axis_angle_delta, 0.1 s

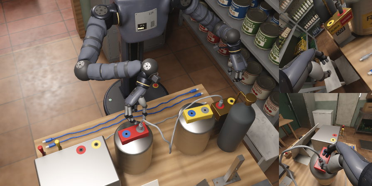R 653 -255 1102, 61 3 -79, 4 -100 0, 25, tips 15 27 124, 23 67 126, 6 67 126, -10 40 66, -22 39 59. L 507 341 958, 0 3 -100, -100 -1 0, 28, tips 15 -25 124, 24 -68 125, 6 -68 126, -10 -40 66, -22 -39 59. Base. Camera 1265 -515 2165, -56 23 -80, 38 93 1

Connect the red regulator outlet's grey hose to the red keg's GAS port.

right position: 0.7 0.0 -0.1; rotation: -0.68 -0.57 0.46 0.1; gripper: 2.5; thumb: 0.0 0.0 0.0; index: 0.0 0.0 0.0; middle: 0.0 0.0 0.0; ring: 0.0 0.0 0.0; little: 0.0 0.0 0.0
left gripper: 2.8; thumb: 0.0 0.0 0.0; index: 0.0 0.0 0.0; middle: 0.0 0.0 0.0; ring: 0.0 0.0 0.1; little: 0.0 -0.1 0.0
base: 0.0 0.0 0.0
